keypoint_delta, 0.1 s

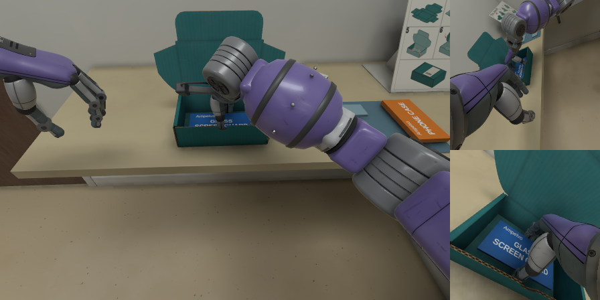R -11 360 434, 0 100 0, -4 0 100, 77, tips 14 1 124, 21 93 126, 4 93 126, -13 93 122. L -241 231 272, 0 100 0, -87 0 -50, 39, tips 15 -20 124, 21 -74 125, 4 -74 125, -13 -75 121. Base. Head 0 47. Camera 1143, 0 73 68, 100 0 0

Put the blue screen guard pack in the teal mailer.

R500500500500499496500499506t500497500i500502500m500504500r500504500 L500500500496500498504500503t500500500m500500500r500500500 B500500500
